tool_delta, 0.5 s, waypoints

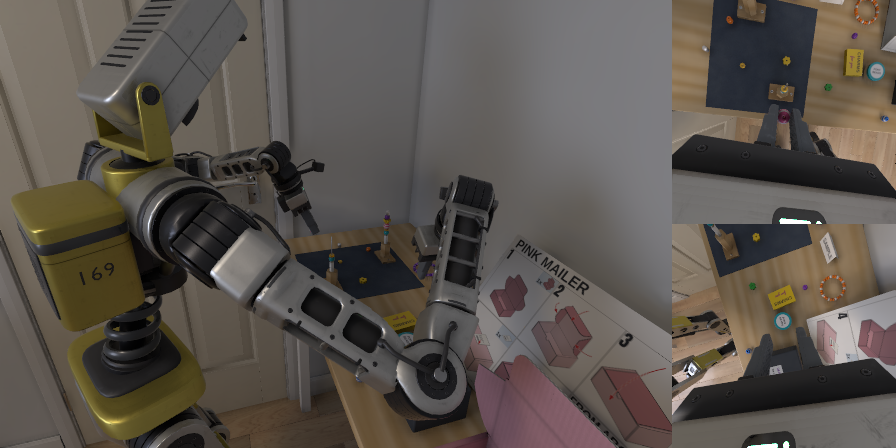R 190 424 668, -9 91 41, 98 0 22, 34. L -56 458 931, 41 91 8, 21 0 -98, 17. Base. Camera 648, 0 44 90, 100 0 0

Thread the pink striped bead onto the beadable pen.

R500500500 L538499532500500500483 B500500500
